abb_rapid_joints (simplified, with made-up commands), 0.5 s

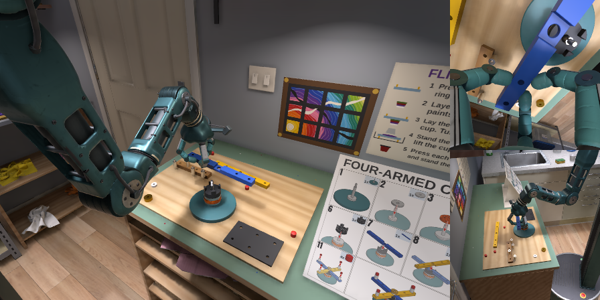R joints -33 9 110 -9 -80 -167, 426 206 129, 0 1 -100, -95 -32 -1, 24, tips 0 -26 136, 15 9 134, -14 8 135. Torso joints 781. Base. Camera 115 -361 547, 51 70 -50, 80 -59 -1
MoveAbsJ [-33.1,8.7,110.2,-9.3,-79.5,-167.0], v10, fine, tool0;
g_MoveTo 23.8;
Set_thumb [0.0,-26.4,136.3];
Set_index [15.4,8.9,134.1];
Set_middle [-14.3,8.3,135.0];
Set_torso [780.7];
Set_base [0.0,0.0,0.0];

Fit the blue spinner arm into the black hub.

MoveAbsJ [-34.2,2.4,118.0,-9.1,-81.6,-167.4], v100, fine, tool0;
g_MoveTo 9.3;
Set_thumb [0.0,-14.4,129.3];
Set_index [15.9,2.4,132.1];
Set_middle [-11.3,0.3,131.1];
